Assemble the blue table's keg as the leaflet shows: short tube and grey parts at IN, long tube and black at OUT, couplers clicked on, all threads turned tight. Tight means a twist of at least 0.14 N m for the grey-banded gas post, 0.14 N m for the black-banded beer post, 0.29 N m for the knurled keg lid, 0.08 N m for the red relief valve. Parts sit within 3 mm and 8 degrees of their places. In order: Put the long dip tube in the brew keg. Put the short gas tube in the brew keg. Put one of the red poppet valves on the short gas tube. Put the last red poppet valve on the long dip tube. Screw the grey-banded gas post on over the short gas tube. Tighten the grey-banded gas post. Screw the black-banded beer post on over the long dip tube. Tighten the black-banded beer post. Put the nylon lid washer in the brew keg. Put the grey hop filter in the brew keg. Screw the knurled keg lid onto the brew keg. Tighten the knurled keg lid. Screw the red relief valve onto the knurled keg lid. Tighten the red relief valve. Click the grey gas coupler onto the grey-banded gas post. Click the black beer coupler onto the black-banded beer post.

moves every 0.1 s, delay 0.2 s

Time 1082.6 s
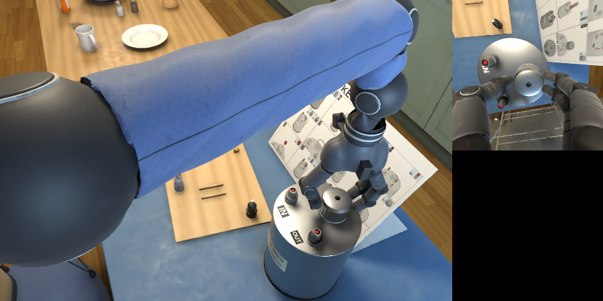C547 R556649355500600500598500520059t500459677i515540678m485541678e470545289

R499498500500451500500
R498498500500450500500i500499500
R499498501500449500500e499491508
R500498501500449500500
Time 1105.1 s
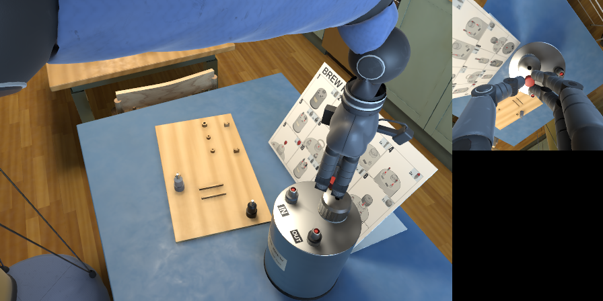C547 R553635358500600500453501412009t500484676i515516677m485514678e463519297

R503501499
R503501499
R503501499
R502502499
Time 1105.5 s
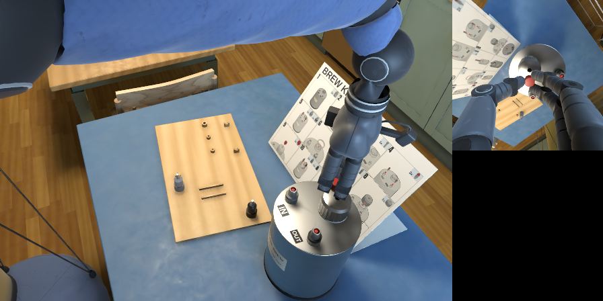C547 R555636357500600500453501412009t500484676i515516677m485514678e463520298

R501502499e506511503
R501503500e506514501
R500503500e507515501
R500503500e506513501
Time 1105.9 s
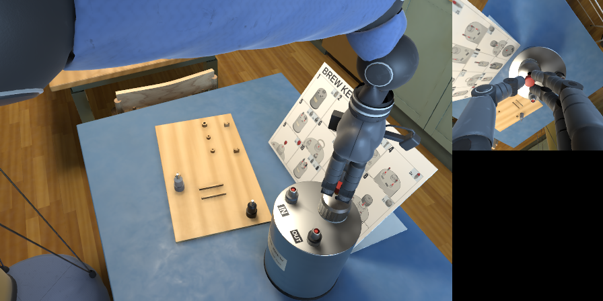C547 R556637356500600500453500412009t500484676i515516677m485514678e464521298

R499502501
R498501501
R498501501
R498501501
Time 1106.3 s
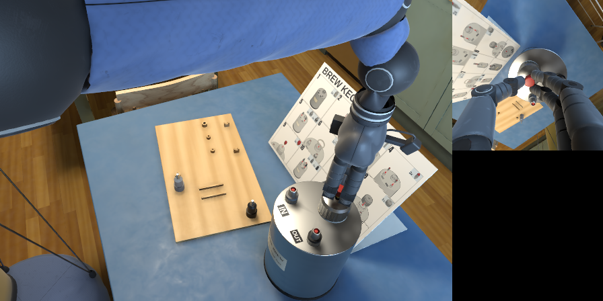C547 R557639356500600500453501412009t500484676i515516677m485514678e465525297

R498501501
R498502501t500510496i500491497m500491497
R499503501t500511496i500490497
R498502501t500512495i500489496m500490496
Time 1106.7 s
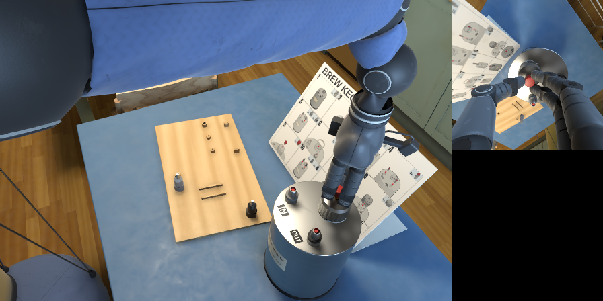C547 R557640356501600500453501412009t500484676i515516677m485514678e465525296

R498497502
hold
hold
hold
hold
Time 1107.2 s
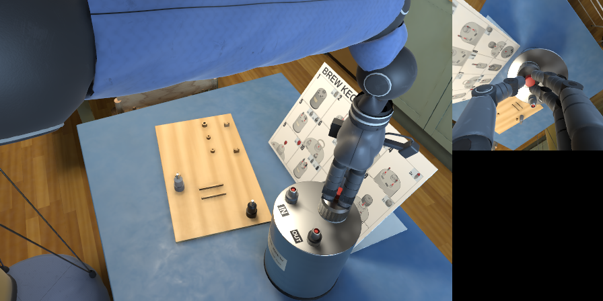C547 R557641356500600500453500412008t500484676i515516677m485514678e466526297

hold
R498497502500507500500t500510496i500490496m500492497
R498498502500516500500t500509496i500491496
R499498502500528500500t500509497i500491497m500493498
R499498501500538500500t500508497i500492497
R499498501500543500500i500491497m500493498
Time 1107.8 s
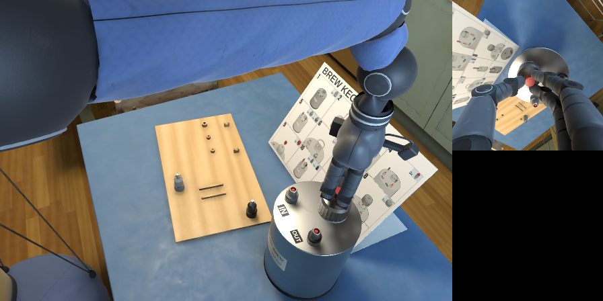C547 R557641356500600500443500418008t500484676i515516677m485514678e466527296

R500498500500544500500m500494498
R499498500500544500500t500508497e506514502
R499498500499544500500t500507497i500492497e502503506
R499498500499544500500
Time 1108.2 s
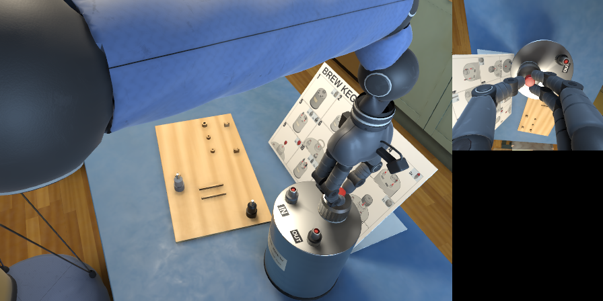C547 R557641355500600500407500464009t500484676i515516677m485514678e467533294

R499498500500544500500e503507503
R498498499500544500500e501502503
R498498499500544500500
R498498499500544500500e503506502
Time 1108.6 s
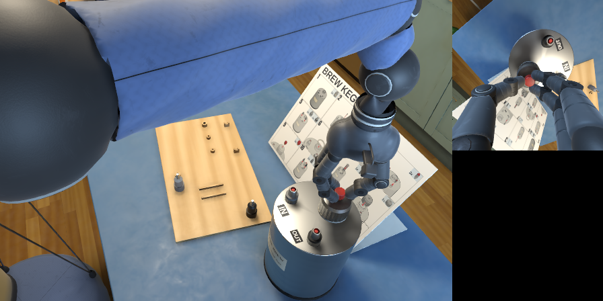C547 R557641355500600500407500536009t500484676i515516677m485514678e468533293

R497498499500544500500e501501502
R497498499499544500500
R497498499500543500500e502503503
R497498500500542500500e501501503
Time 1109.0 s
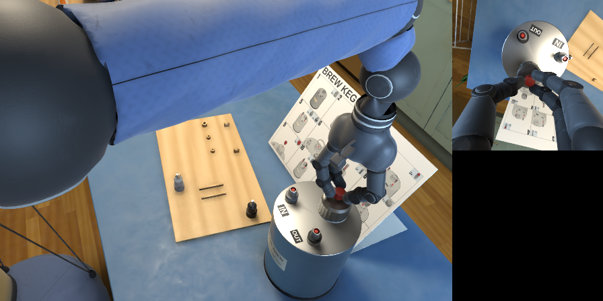C547 R557641354500600500448500586009t500484676i515516677m485514678e468534292

R496498500500542500500
R496498500500542500500e502505502
R496498500500542500500e501501503
R496498501499542500500e502505503
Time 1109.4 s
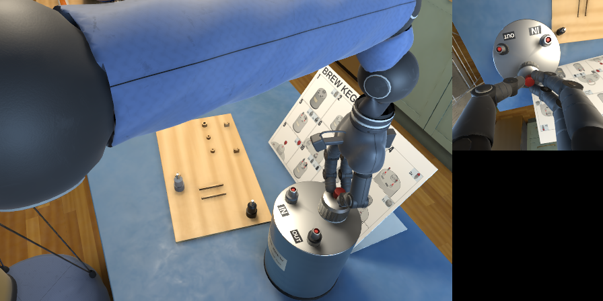C547 R556641354500600500509500600009t500484676i515516677m485514678e467534291

R496498501500541500500e503504504
R496498501500542500500e502502504
R496498501500543500500e503507502
R496498502500543500500e502503504
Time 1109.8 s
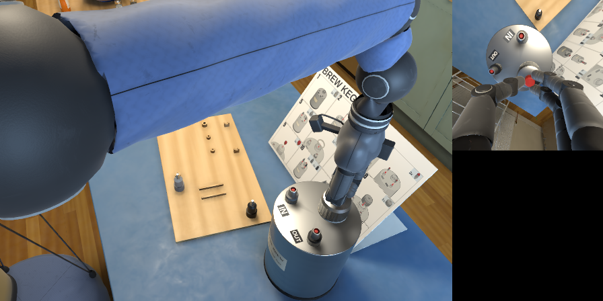C547 R556641354500600500559500581009t500484676i515516677m485514678e467534291

R496498502500542500500e502502505
R496498503500541500500e504507504
R496498503500541500500e503504505
R497498503500542500500e502503505
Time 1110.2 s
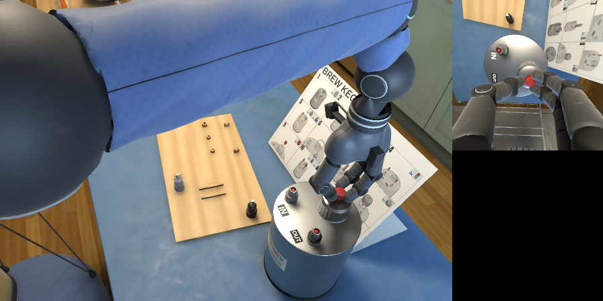C547 R555641355500600500595500530009t500484676i515517678m485515678e467534291

R497498503500543500500
R497498503500534500500
R497498502500517500500
hold
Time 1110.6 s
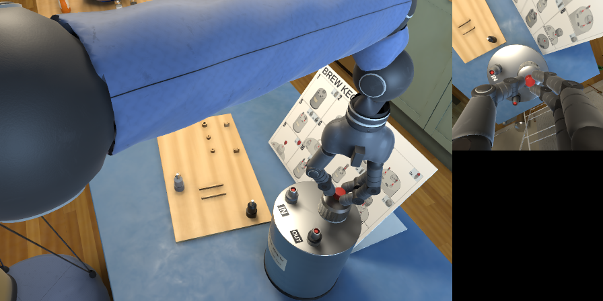C547 R555641355500600500595500468009t500484676i515517678m485515678e467535290

hold
R498498502500498500500t500504498i500493497m500495498e502497508
R500497502500496501500t500501499i500498499m500498499e501494511
R500497502500490500500t500499500i500501500m500501500e501496510
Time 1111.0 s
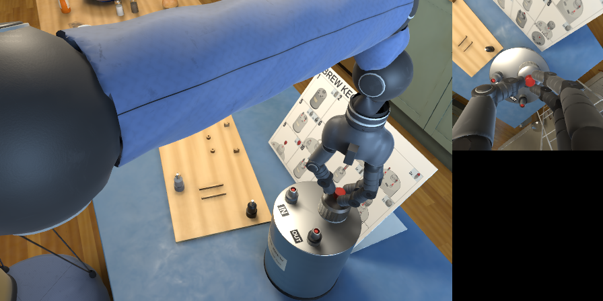C547 R555641355500600500589500454009t500484676i515517678m485515678e468537290

R500497502500482500500t500498500i500503500m500503500
R499497501500468500500t500497500i500504500m500504500
R499497501501455500500t500496500i500505500m500505500e499490508
R499498501501450500500t500495500m500507500
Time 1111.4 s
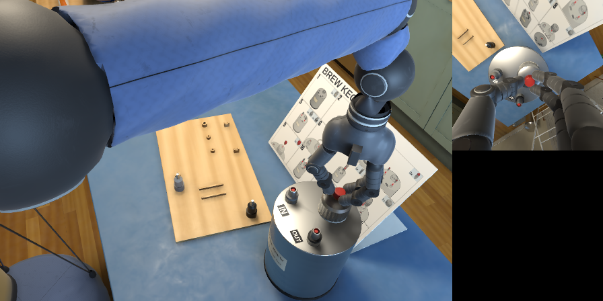C547 R555641355500600500594500467012t500482676i515518678m485516678e467534292

R499498500500449500500i500502501
R498499500500449499500t500498501m500503500e499488512
R499498499500448499500
R499498499500448500500m500499500
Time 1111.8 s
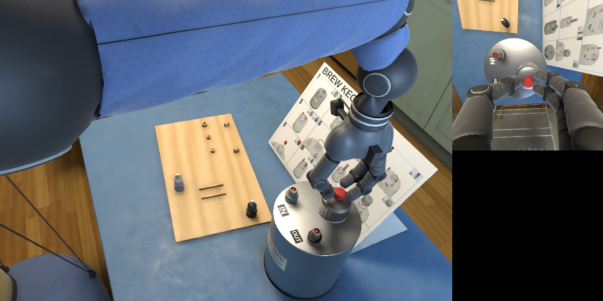C547 R556641355499600500593501535023t500477676i515522678m485522678e466528295

R500498500500448500500e498488515
R500498500500447500500t500499500
R500498500500447500500e496486516
R499499501500448500500
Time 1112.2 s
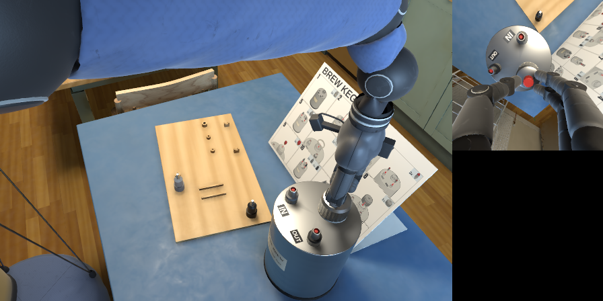C547 R556641355499600500533500594023t500477677i515523678m485523678e464519300

R499498501500448499500
R500498501500449499500
R500498501500451500500e501500509
R500498501500452500500e504506504
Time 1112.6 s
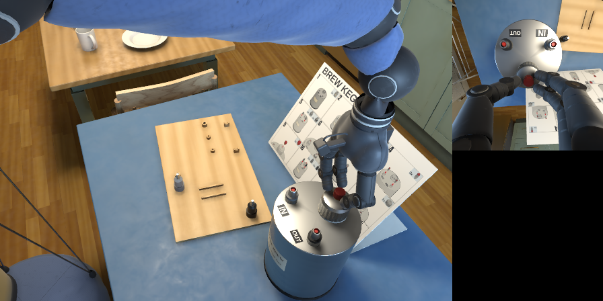C547 R557641355500600500465500594024t500476677i515523678m485522678e462514305

R499499501500452500500e504507502
R499498502500452500500e503505503
R499498503500452500500e503505503
R499498503500453500500e503505503
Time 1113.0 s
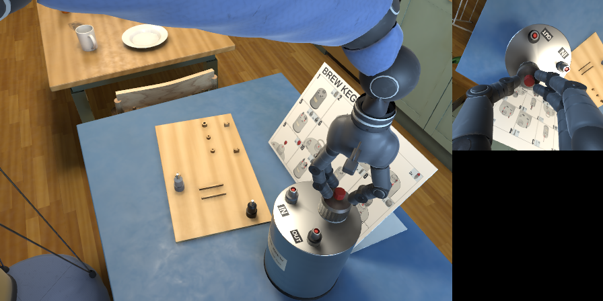C547 R557641355500600500412500547024t500476677i515523678m485522678e461512306

R499498502500453500500e503505503
R499498502500452500500e503506503
R498498502500452500500e503505503
R497499502500452500500e502505502
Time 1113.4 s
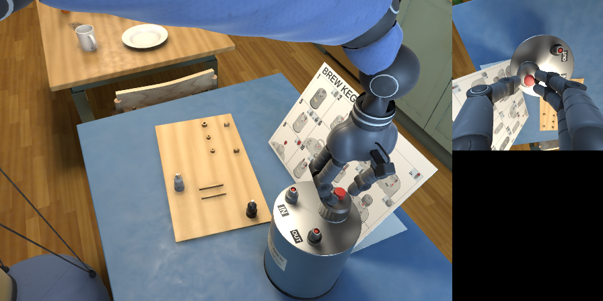C547 R557641355500600500402500478024t500476677i515523678m485522678e462512307

R498498502500452500500e502504502
R498498502500453500500e503506502
R497498502500453500500e502504502
R497499501500452500500e502504502
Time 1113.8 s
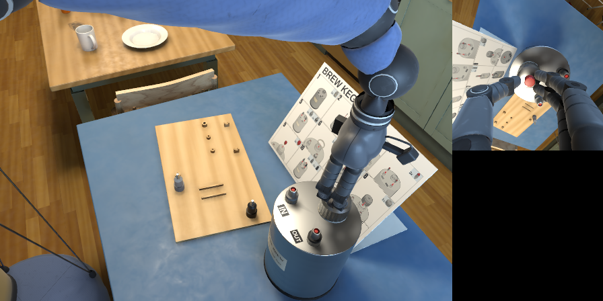C547 R557641356500600500441500419024t500476677i515523678m485522678e462512307

R497498501501452500500e502503502
R497499501500452500500e503505502
R497499501500452500500e503506502
R497498501500452500500e503506502
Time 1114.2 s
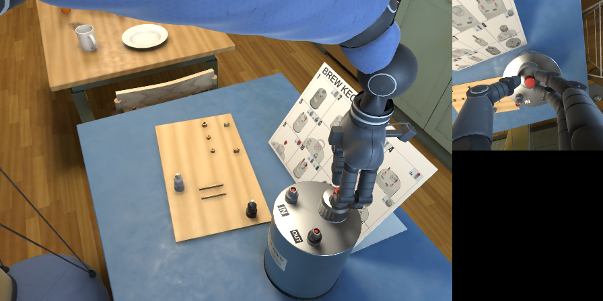C547 R557641356500600501517501401024t500476677i515523678m485522678e461512306

R497498500500456500500e503505502
R498498500500472500500
hold
hold
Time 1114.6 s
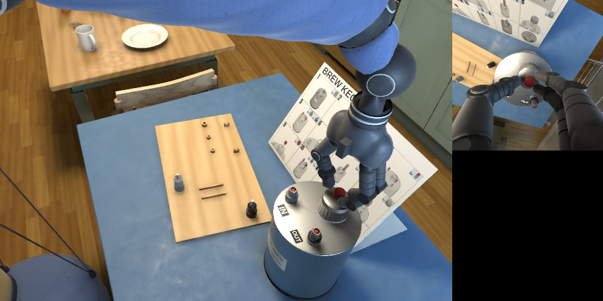C547 R556641356500600500570500429024t500476677i515523678m485522678e461512306

hold
R498499500500500500500t500505500i500494500m500495500e505509499
Re505511496
R498500499t500505500i500494500m500495500
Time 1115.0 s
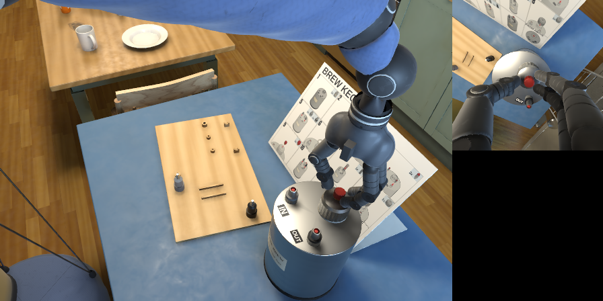C547 R556641356500600500576500435024t500476677i515523678m485522678e461512306

Rt500505500i500494500m500494500
Rt500505500i500494500m500495500
Rt500501500i500499500m500494500
Rt500503498i500497498m500497498
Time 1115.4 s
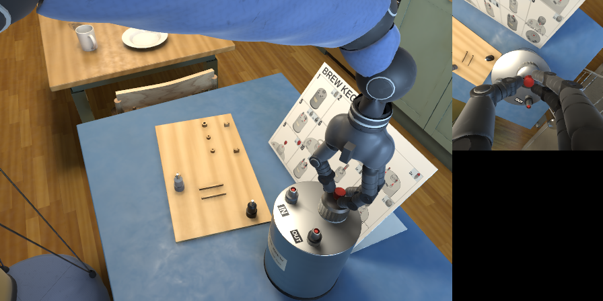C547 R556641355500600501576501435013t500481677i515516679m485517679e462513304

Rt500507497i500494497m500495497
R499498501500501500500t500508497i500493497m500495497
R499497501500507500500i500494498e505512497
R499497501500516500500e508520491
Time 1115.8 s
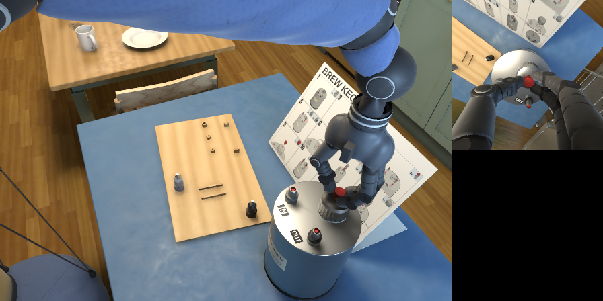C547 R556641355500600500576501435011t500482677i515515678m485515678e462513305

R499497501500531500500
R500497501500545500500m500494498
R500497502499551500500t500508497i500494498
R500497501499552500500t500509496
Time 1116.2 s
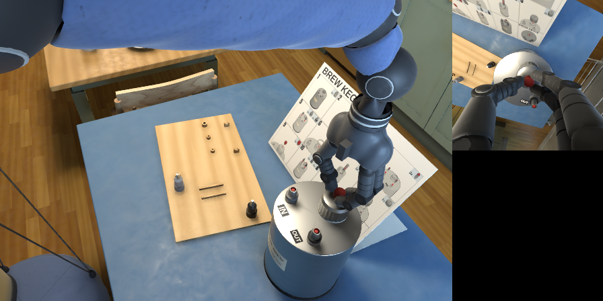C547 R556641355500600501558501418010t500482677i515514678m485515678e463518300

R500497501500552500500t500510496i500493497m500493497
R500497500500551500500
R500497500499549500500e504513500
R500497500499546500500
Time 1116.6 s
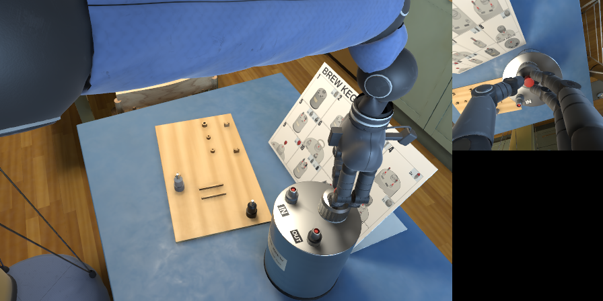C547 R557641356500600501484501401010t500483677i515514678m485515678e466526296

R500496500500546500500
R500497499500549499500
R499497499499550500500e505515501
R499497499499550500500
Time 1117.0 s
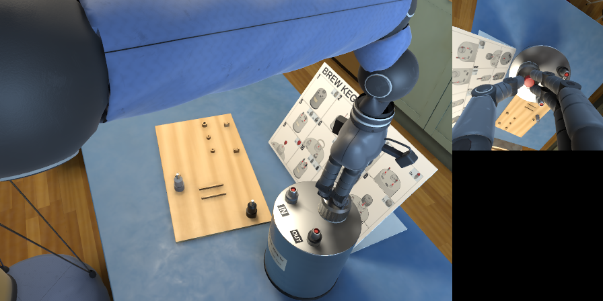C547 R557641355500600500424500435009t500483677i515514678m485515678e467531294

R499497499500549500500
R498496499500549500500
R498497499500550500500e504513501
R497497500499550500500
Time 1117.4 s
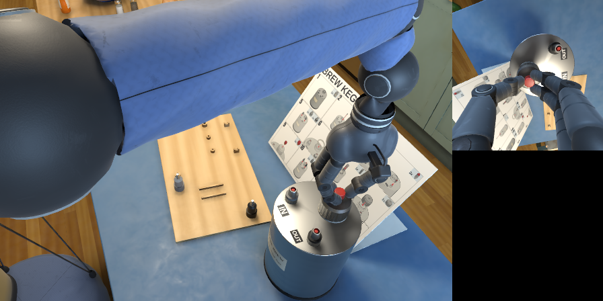C547 R557641355500600500400500504009t500483676i515514678m485516678e468537291

R497496500499549500500
R497496500500548500500
R497497500500548500500e503509502
R497497500500547500500e502503504
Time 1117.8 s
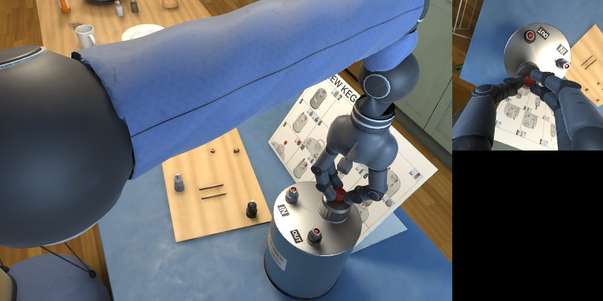C547 R557641354500600499429500570009t500483676i515514678m485516678e469541290

R497496501500547500500e502501505
R497496501500547500500e502502505
R497497501500548500500e502503504
R497496501500548500500e502503504
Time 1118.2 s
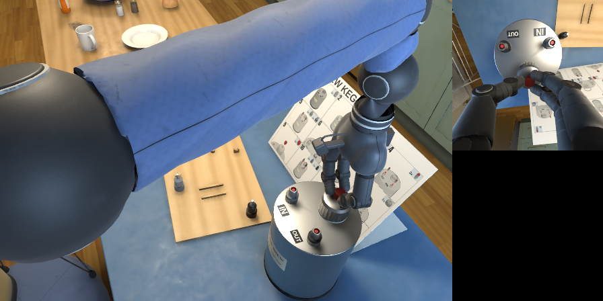C547 R556641354500600500500500600009t500483676i515514678m485516678e469543289

R497496502500547500500e502503504
R497497502500547500500e502503504
R498497502500547500500e502502505
R498496502500547500500e502502505
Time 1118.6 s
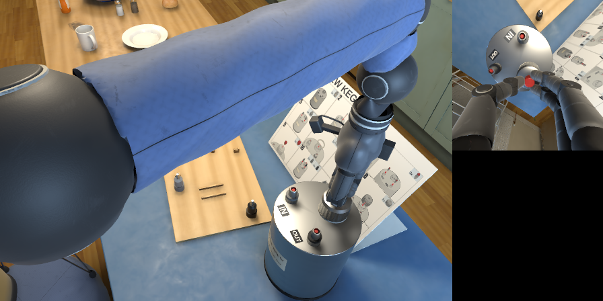C547 R556641354500600500558500581009t500483676i515514678m485516678e469543289

R498496502500547500500e503504505
R498497502500548500500e503504505
R499497502500548500500e502503505
R499496502500545500500
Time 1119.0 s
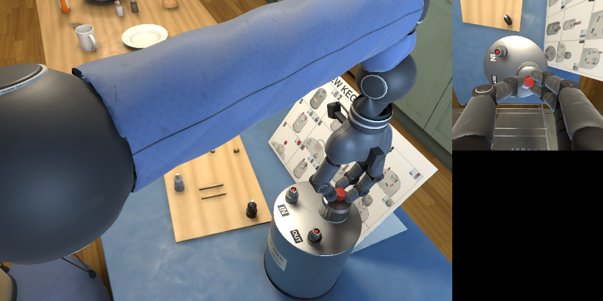C547 R556641355499600500599501516009t500483676i515514678m485516678e469543289

R499496502499529500500e502505505
R499497501500512500500e501500504
hold
hold
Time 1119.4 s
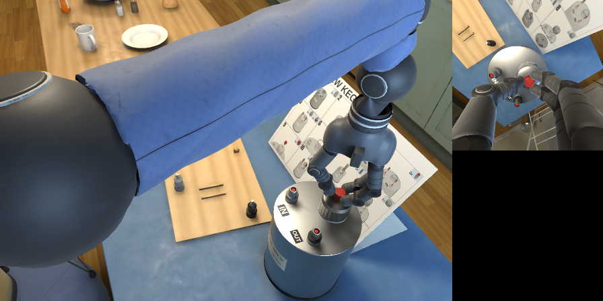C547 R556641355499600500594501465009t500483676i515514678m485515678e470544289

hold
hold
R498497502499498500500t500505498i500496499m500496499
R498497502499496499500t500501500i500499500m500499500e501495508
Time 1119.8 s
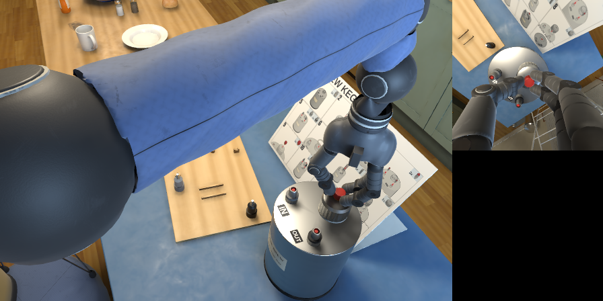C547 R556641355499600501593501463009t500483677i515514678m485515678e469543289

R498496502500491499500t500498500i500501500m500501500e499490506
R498496501500483500500t500497500i500503500m500503500e500496505
R498497500500469500500t500497499i500504499m500504499e502499506
R498499500500457500500t500495500i500507500m500505500
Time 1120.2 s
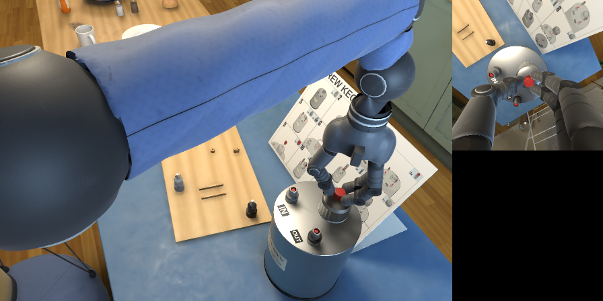C547 R556641355500600500596500473012t500481677i515515679m485517678e469540290

R498499500500451500500i500506500m500505500
R498499500500450500500m500503500e499490508
R498499500500450500500m500501500
R499498500500450500500
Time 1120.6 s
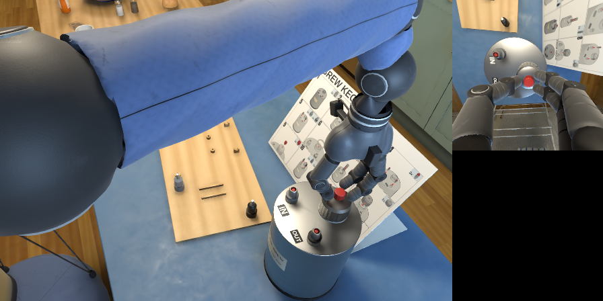C547 R556641355500600500594500535023t500477677i515522678m485522678e468538290

R500498499500450500500e499491509
R500499499500451500500
R500498500500450499500e498488510
R499498501500449500500
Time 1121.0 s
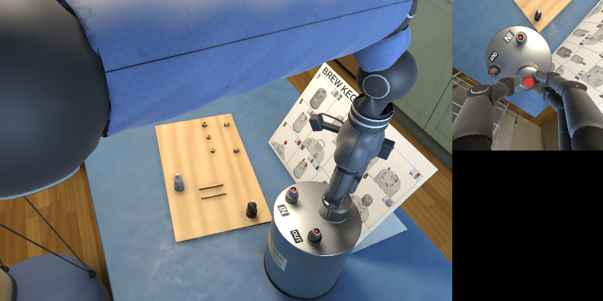C547 R556641354500600500545500589024t500476677i515523678m485523678e467532293

R499497501500448500500
R500498501500448500500e498488513
R500499501500448500500
R500498502500448499500
